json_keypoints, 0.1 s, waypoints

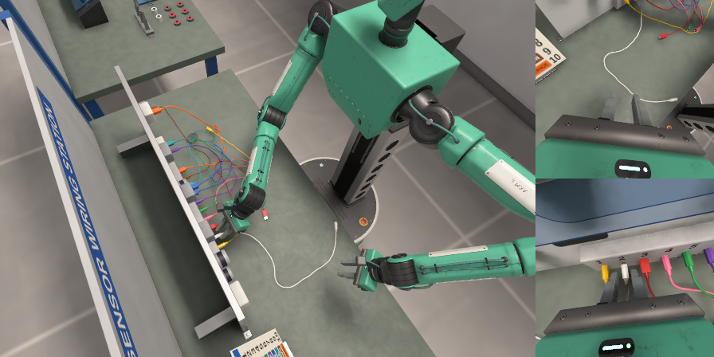R 669 84 67, 63 1 -78, 1 -100 0, 24. L 396 418 183, 36 -45 -81, -78 -63 0, 27. Base. Camera 754 497 1216, -26 -40 -88, -87 49 3
{"right": {"points": [593.6, 82.9, 160.3, 668.5, 105.8, 66.8, 669.0, 62.1, 66.7]}, "left": {"points": [352.4, 472.4, 280.9, 377.4, 403.3, 183.2, 414.4, 432.9, 183.2]}, "base": [0.0, 0.0, 0.000]}

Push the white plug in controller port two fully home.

{"right": {"points": [603.9, 82.6, 149.5, 678.2, 105.9, 55.5, 678.6, 61.4, 55.4]}, "left": {"points": [352.4, 472.4, 280.8, 377.4, 403.3, 183.0, 414.4, 432.9, 183.0]}, "base": [0.0, 0.2, 0.000]}
